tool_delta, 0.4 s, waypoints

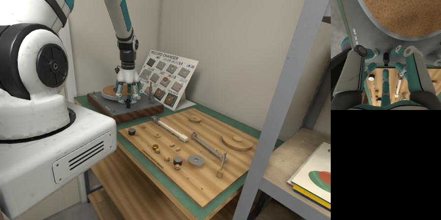R -148 341 843, 0 100 0, 97 0 -23, 52, tips 0 -34 147, 32 -10 147, 20 27 147, -20 27 147, -32 -10 146. Base. Camera 436, 3 41 91, 100 -8 0

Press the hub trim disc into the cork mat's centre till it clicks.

R463552471500500499518t500492500i508497500m505508500r494508500l492497500 B500500500
